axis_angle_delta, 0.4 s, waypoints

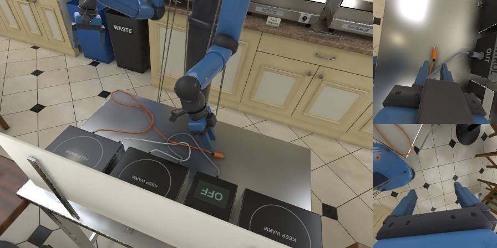R 353 -306 184, 20 -6 -98, 81 -55 20, 94. L 431 347 73, -9 44 -90, 98 21 0, 32. Base. Camera 915 509 680, -60 -33 -73, -54 84 7

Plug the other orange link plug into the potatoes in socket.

right position: 0.0 0.0 0.0
left position: -1.1 3.4 -5.6; rotation: 0.04 0.04 1.00 5.5
base: 0.0 0.0 0.0
